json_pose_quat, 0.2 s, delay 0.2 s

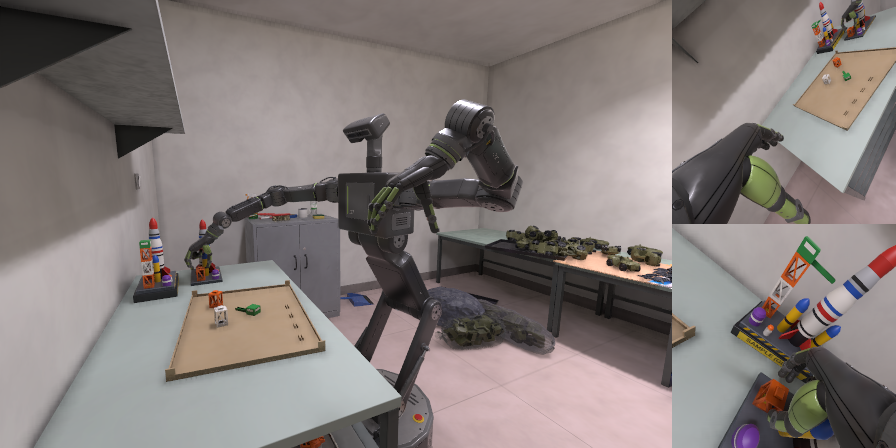R 575 -514 77, 0 1 -100, 97 -24 0, 48, tips 15 15 124, 24 78 125, 6 78 125, -10 41 63, -22 39 58. L 442 500 364, 1 -1 -100, -76 65 -1, 96, tips 15 12 123, 21 -106 124, 4 -106 125, -13 -107 122, -28 -104 102. Base. Camera 910 880 459, -61 -78 -15, -79 62 0
{"right": {"position": [0.575, -0.514, 0.077], "rotation": [0.003, -0.786, -0.618, -0.002], "gripper": 0.048, "thumb": [0.015, 0.015, 0.124], "index": [0.024, 0.078, 0.125], "middle": [0.006, 0.078, 0.125], "ring": [-0.010, 0.041, 0.063], "little": [-0.022, 0.039, 0.058]}, "left": {"position": [0.442, 0.500, 0.364], "rotation": [0.001, -0.420, 0.908, -0.006], "gripper": 0.096, "thumb": [0.015, 0.012, 0.123], "index": [0.021, -0.106, 0.124], "middle": [0.004, -0.106, 0.125], "ring": [-0.013, -0.107, 0.122], "little": [-0.028, -0.104, 0.102]}, "base": [0.000, 0.000, 0.000]}

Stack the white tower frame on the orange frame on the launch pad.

{"right": {"position": [0.582, -0.456, 0.100], "rotation": [0.003, -0.784, -0.621, -0.002], "thumb": [0.015, 0.016, 0.124], "ring": [-0.010, 0.040, 0.066], "little": [-0.022, 0.040, 0.059]}, "base": [0.000, 0.000, -0.001]}
